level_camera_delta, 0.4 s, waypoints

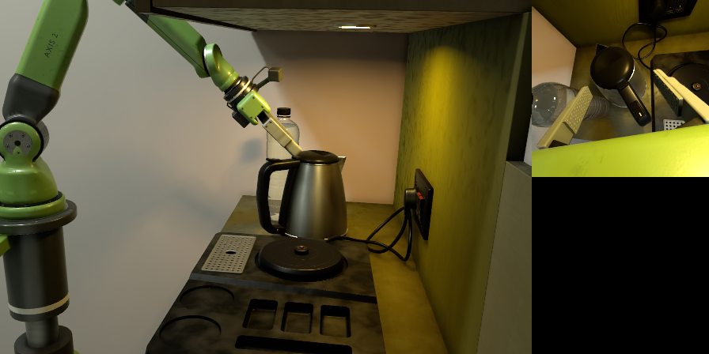R 56 198 1023, 71 70 10, 10 4 -99, 103. Camera 411, 1 26 97, 100 -2 0

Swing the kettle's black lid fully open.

R556506521501464478501
